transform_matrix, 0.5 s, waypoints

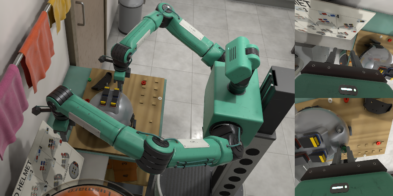R 566 -46 237, -1 0 -100, 5 -100 0, 18. L 705 317 312, 0 0 -100, 4 -100 0, 45. Base. Camera 388 966 1350, 3 -66 -75, -98 -15 10
right matrix: 0.999 0.045 -0.010 0.566 0.045 -0.999 0.004 -0.046 -0.010 -0.005 -1.000 0.237; gripper: 0.018
left matrix: 0.999 0.041 -0.004 0.705 0.041 -0.999 -0.003 0.317 -0.004 0.002 -1.000 0.312; gripper: 0.045
base: 0.000 0.000 0.000

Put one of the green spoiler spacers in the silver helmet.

right matrix: 0.999 0.045 -0.012 0.566 0.046 -0.999 0.005 -0.046 -0.012 -0.005 -1.000 0.230; gripper: 0.015
left matrix: 0.999 0.041 -0.004 0.705 0.041 -0.999 -0.002 0.317 -0.005 0.002 -1.000 0.312
